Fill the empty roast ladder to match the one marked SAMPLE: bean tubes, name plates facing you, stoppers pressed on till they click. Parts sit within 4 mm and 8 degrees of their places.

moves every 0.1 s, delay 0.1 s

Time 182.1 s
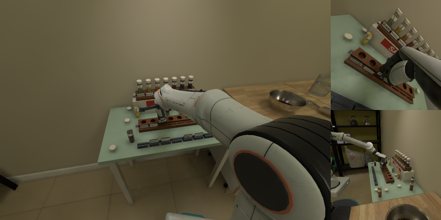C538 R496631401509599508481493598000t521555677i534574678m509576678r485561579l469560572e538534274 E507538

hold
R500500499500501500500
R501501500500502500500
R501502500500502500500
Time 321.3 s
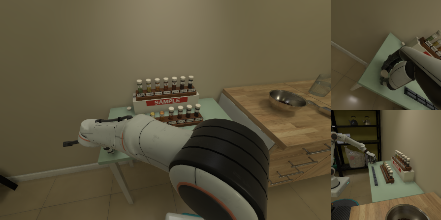C538 R429645359500600500481500598026t522543676i534590678m509589678r486557591l470556582e519538275 E507538

R506476505r500500496l501501496
R514469516r500501496
R522468528t502525493i498488497m499487495r500501496l501501497
R528470536t501522493i498490497m500488495r500501496l500501497
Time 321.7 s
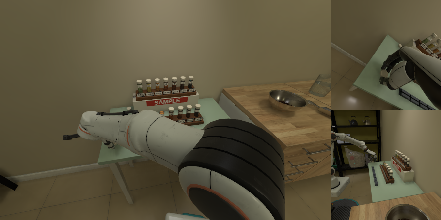C538 R434635365500600501481499598025t522543676i534590678m509589678r486557586l470557578e524537274 E507538

R530473538t502525492i498488497m500487495r500501496l500501497
R530475539501500500500t502528491i498486496m500485494r500501496l500501497
R530475541t502531489i498485495m499484493
R531478541r499502498l500501498
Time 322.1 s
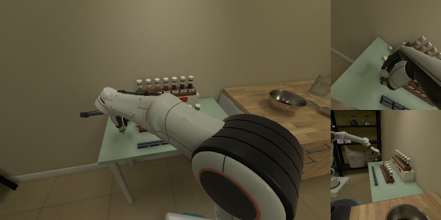C538 R446623382500600500481500598025t522543676i534590678m509589678r486558581l470558574e527537277 E507538

R532480541502501500500i497485495l500501499
R534483539t503531489r499502499
R533488535
R525497525
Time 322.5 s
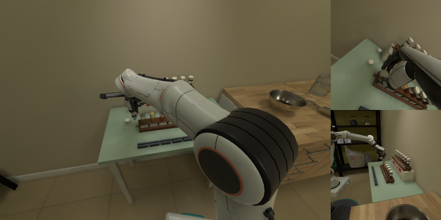C538 R460615400500600501481499598025t521543676i534589678m509589678r486560580l469559572e528538282 E507538

R517504515501500500500
R508504506
hold
R501499498t503528491i498487496m499485494r500502499
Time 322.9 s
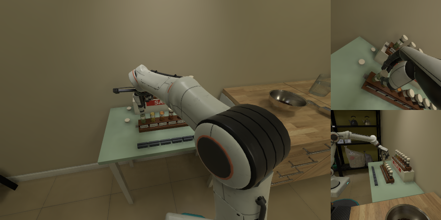C538 R466616406500600501481499598025t521543676i534589678m509589678r486560580l469559572e529539284 E507538

Rt502522493i498490497m499488495l500500499
Rr500501499
R500500498
R500502498l501500500
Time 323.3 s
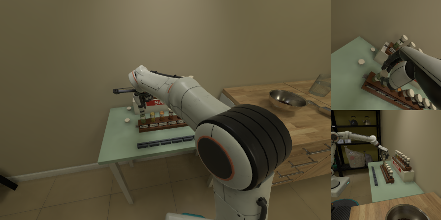C538 R466616406500600502481498598025t521543676i533590678m508589678r486561579l468559572e529538284 E507538

R501504498
R501505498
R501505499
R501504499
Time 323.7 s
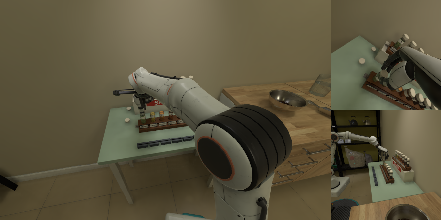C538 R466619405500600502481498598025t521543676i533590678m508589678r486561579l469559572e529538284 E507538

R501504499
R501504499
R501505499
R501507499t502525492i499488496m500487495
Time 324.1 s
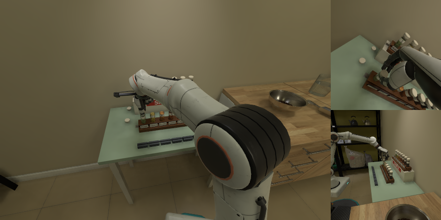C538 R466620405500600502481498598025t521543676i533590678m508589678r486561579l469559572e529538284 E507538

R501509499t502528491i498486496m500486495
R501511499t502531489i498485495m500484493
R501514498m500485494
R501515498t503532489
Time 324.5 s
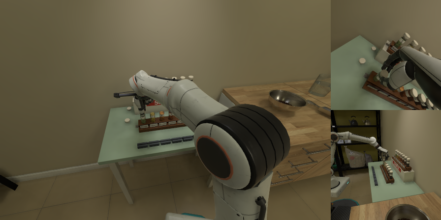C538 R466621406499600503481497598025t521543676i533589677m509589677r486561579l469559572e528539285 E507538

R501515499i498486496m499485494
hold
hold
R502507499t503524493i498489497m500488496
R502500499t501508498i499496499m500496499
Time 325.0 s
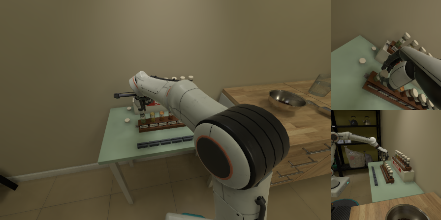C538 R466621406499600503481497598025t521543676i534589677m508589677r486561579l469559572e528539285 E507538

R501500499t500499500i500501500m501500500
R501500499t500499500m500501500
R501499499t500499500i500502500m500502500
R501496499t500498500i500502500m500502500
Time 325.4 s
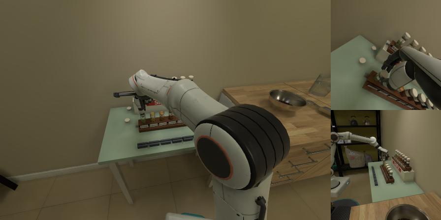C538 R466620405500600502481498598028t521540676i534591678m509590678r486561579l469559572e529539284 E507538

R501487499t500495500i500506500m500507500r500499502l500499502
R498479499t500493500i500507500m500508500l501496504
R488483500t500495500m500506500r500497509l500499506
R477495502r500498505l501497505
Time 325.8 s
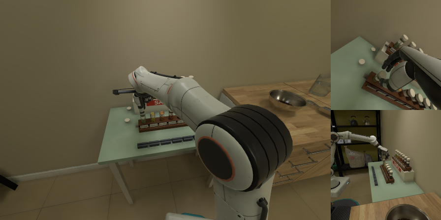C538 R465615405500600502481498598041t521535676i534597678m509598678r486560581l469557574e528539284 E507538

R468510505r500498509l501499507
R463520508r500499507l501499506
R462528510500500500500l501500505
R465531511499500501500r500500503
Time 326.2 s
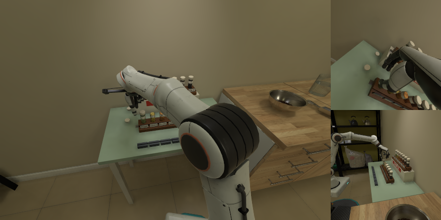C538 R450620408500600501481499598044t521534676i534599678m509599678r486557592l469556582e519545293 E507538

R471533511
R477533510r500500501l500500501
R486528507
R493521503
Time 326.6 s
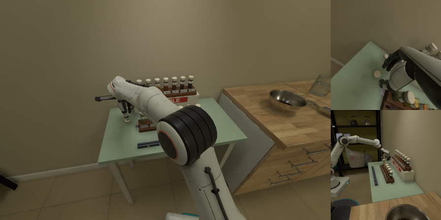C538 R438635413500600500481501598044t521533676i534599678m509599678r486557594l470555584e510553301 E507538

R499511500501500501500
R501503499
hold
hold
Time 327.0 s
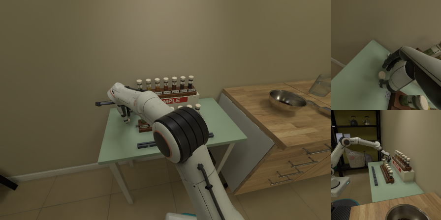C538 R437640414500600500481500598044t521533676i534599678m509599678r486557594l469555585e510553302 E507538

R501507499t500502500i500498500m500497500
R501514499t500504500i500496500m500495500
R501513499m500495500
R501506499500500500500t500504500i500496500m500495500
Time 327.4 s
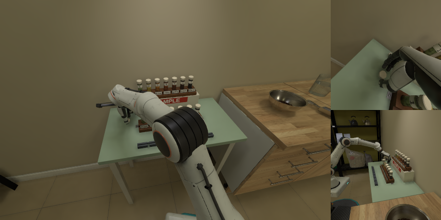C538 R437644414500600500481500598038t521536676i534596678m509595678r486557594l469555585e509554302 E507538

Rt500503500i500496500m500495500
Rt500503500i500496500m500495500
Rt500503500i500496500m500495500
Rt500499500i500496500m500495500
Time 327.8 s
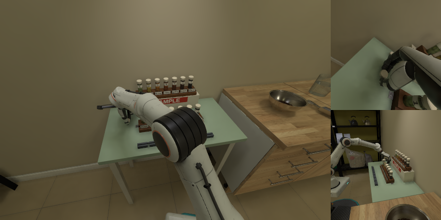C538 R437645414500600500481500598030t521539676i534592678m509590678r486557594l469555585e509554303 E507538

Ri500496500m500500499
R500497499t501507498i499498499m500497498r500500499
R501487499t502521495i499495498m500493497r500500496l501501497
R502474500t503530491i498490496m499487495l501501496
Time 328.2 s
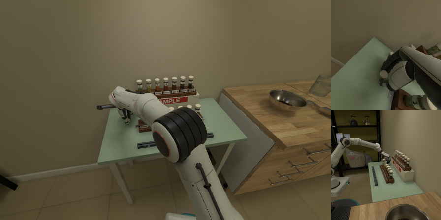C538 R437644413500600500481500598028t521539676i534589678m509588677r486557593l469555585e510554302 E507538

R507460502t502524494i499490497m499488496r500500496
R513454503t501520494r500500496l501501496
R523454502r500500496
R533457501500500500500t501523493i498488496m500487494r500501496l501501497
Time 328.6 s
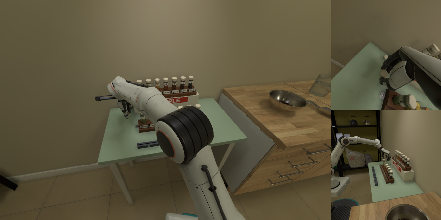C538 R440627415500600500481500598026t522542676i534590678m508588678r486557588l470557579e514550299 E507538

R541463498501500500500t502525492m500486494r500501496l500501497
R546470495t502528491i497486496m500485493r500501496l500501497
R549477491t502530490m499484493r499501496l500501497
R550485489500500500500r499501497l500501497
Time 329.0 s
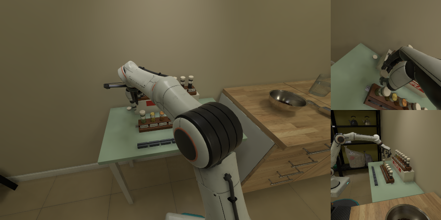C538 R459612414499600502481498598025t522542676i534590678m509588678r486558583l470558575e525542291 E507538

R549495487i498485495r499501497
R544504487
R530513491r500502499l500500499
R516518495
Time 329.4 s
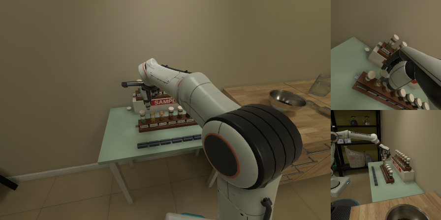C538 R477611410499600502481497598025t522542676i534589678m508587678r486559580l469559573e532537283 E507538

R506513498
hold
hold
hold
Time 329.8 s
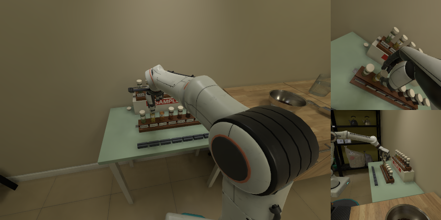C538 R481616409499600502481498598025t522542676i534589678m508587678r486560580l469559572e534537282 E507538

hold
R501501499
R501502500
R501504500
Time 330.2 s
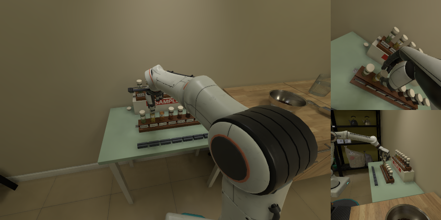C538 R481617409500600502481498598025t522542676i534589678m508587678r486560580l469559572e533537282 E507538

R501504499t501529490r499501499
R501504498
R501504499
R501505499
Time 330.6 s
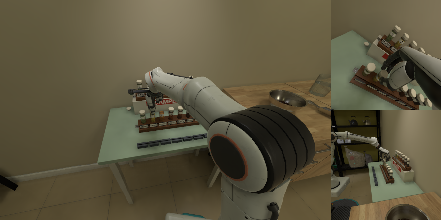C538 R481619409500600502481498598025t521542676i534589677m508587678r485561579l469559572e533537283 E507538

R501505499
R501504499
R501507499
R501509498
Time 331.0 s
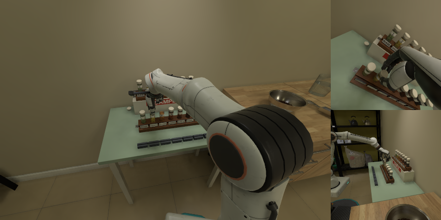C538 R481620409499600502481498598025t521542676i534589677m508587677r485561579l469559572e533537283 E507538

R501511498
R501513499
R501515499t503530490m500486494
hold
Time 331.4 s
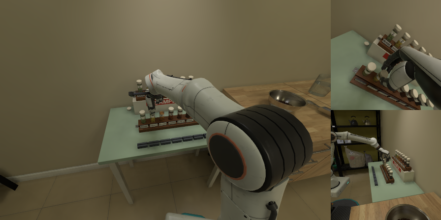C538 R480621409499600503481497598025t521542676i534589677m508587677r485561579l469559572e533537284 E507538

hold
R501507499t502516496i499493498m500493497
R501500499t499500500i500499500m500499500
R501499499t500499500i500501500m500501500
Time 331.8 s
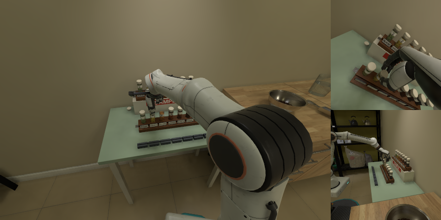C538 R481620409500600502481498598026t521541676i534589677m508588677r485561579l469559572e533537283 E507538

Rt500499500i500501500m500501500
R501499498t500499500i500502500m500502500
R501495499t500498500i500503500m500502500
R500484499t500493500i500508500m500510500r500498505l501498504
R498472499501499500500
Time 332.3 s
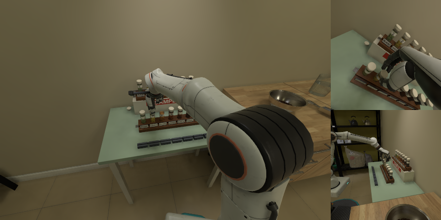C538 R481619409500600502481498598032t521538676i534592677m508591678r485561579l469559572e533537283 E507538

R486467499501496499500t500497500r500497510l501497508
R472471499501493497500m501502500r500499506l500499505
R458483502502490495500t501501501r500500505l500500505
R451494506503488495500r500500503l501500502
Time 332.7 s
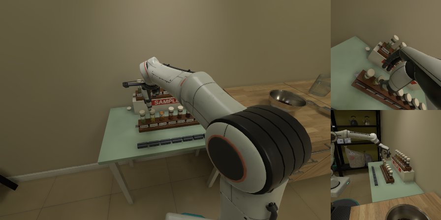C538 R472607409503600504474497596044t521534676i534599677m509599677r485558589l469556580e530538285 E507538

R449504511504486495500r500500503l501500502
R451510516504484495500r500500503l501500502
R454516520504483495500r500499502l501500502
R458520523504483495500r500499502
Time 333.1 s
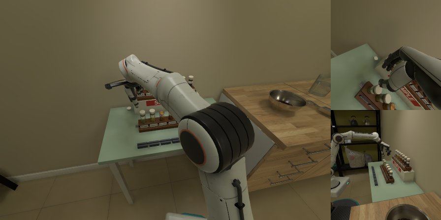C538 R450609415511599510452497588044t521534677i534599677m509599677r485558592l469556583e518547297 E507538

R464523527505483495500l501499501
R468526531505483495500
R475529534505484496500
R482531536505485496500
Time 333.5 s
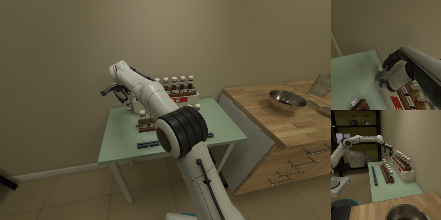C538 R434620428518597519431499573044t522534677i534599677m509599677r486557594l470555585e507562312 E507538

R492532537504487497500
R498532535504489498500
R503528526503492499500
R505521515502495499500
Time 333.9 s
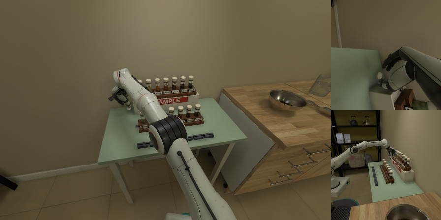C538 R431633442520595526420501560044t522534677i534599677m509599677r486557594l470555585e503578322 E507538

R504510507
R502503503
R501499500501500501500
hold
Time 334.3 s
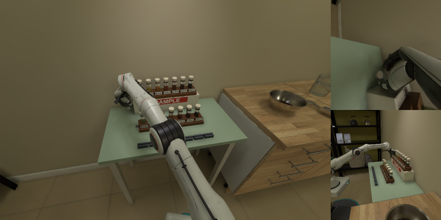C538 R432639446520594528417501556044t522534677i534599677m509599677r486557594l470555585e503583325 E507538

hold
hold
hold
R501508499t500506500i500497501m500496501
R502516498
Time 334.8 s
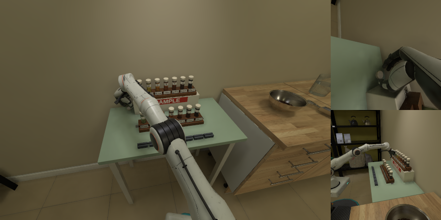C538 R432639446519594528417500556044t522534677i534599677m509599677r486557594l470555585e503583325 E507538

R502515498i500496500m500495500
R501506499t500505500i500494500m500494500
Rt500505500i500494500m500494500
R501500498i500495500m500495500
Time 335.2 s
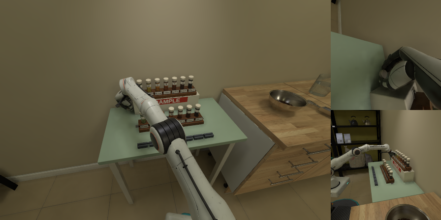C538 R432644446519594528417500556031t522541677i534593678m509592678r486557594l470555585e503582325 E507538

Rt500501499i499498499m500498499
Rt501513496i499494498m499494497r500500498l500501498
Rt502525492i498489497m499489495r500500496l501500496
R501497499t503534488i498485495m499485493r500500496l501501496
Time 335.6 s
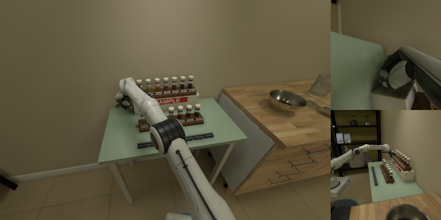C538 R432645446519594528417500556027t522542676i534591678m509590678r486557593l470556583e503582325 E507538

R501486498t503532489i498484495m500485494r500500496l501501496
R501471497500501500500t502524492i498487496m500488495r500500496l501501496
R501456492501506500500t502523493i498488497m500489496r500501496
R503451486500511500500t502521494i498489497r500501496l500501497
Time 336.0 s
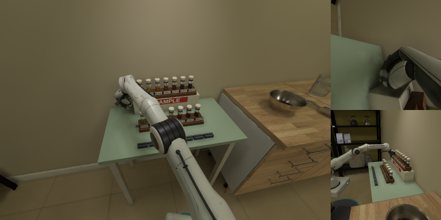C538 R432636445520594528418500558025t522544676i534591678m509590678r486557587l470557578e503579323 E507538

R507451476500515501500t502525492i498488496m499488495r500501496l500501497
R512456468500517500500t503528491i497486496m499486495r500501496l500501497
R518464463501519500500t503531489i497484495m499485494r500501496l500501497
R522474462500519500500
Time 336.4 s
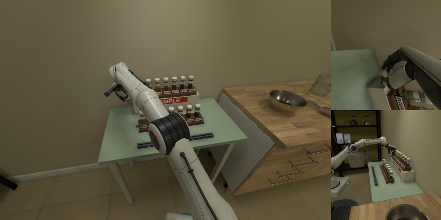C538 R436617434524594523434498575025t522544676i534591678m508590678r486558583l470558575e506562311 E507538

R529481463499519499500r499502498l500501498
R534485465499519499500
R540489469499520499500
R545491472499519499500t503530490r500502499
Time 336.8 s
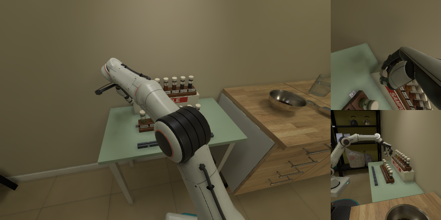C538 R449610419528595516458497591025t522544676i534591678m508590678r486560580l469559572e514548297 E507538

R549493477499516499500
R553495481499513498500
R555498487499508498500
R556501493499504499500
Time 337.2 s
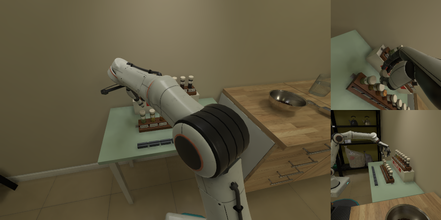C538 R471607410530595510479497598025t522544676i534591678m508590678r486561580l469559572e525540286 E507538

R554506499
R547512503
R531518504
R516519503
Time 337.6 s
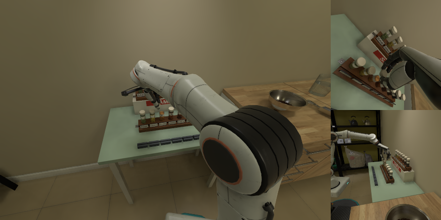C538 R492611410530595508481497598025t522544676i534591678m508590678r486561580l469559572e531537282 E507538

R506512501
R501503499
Rt502527491i498485495m500486494
Rt501520494i498488497m500489496r500501499
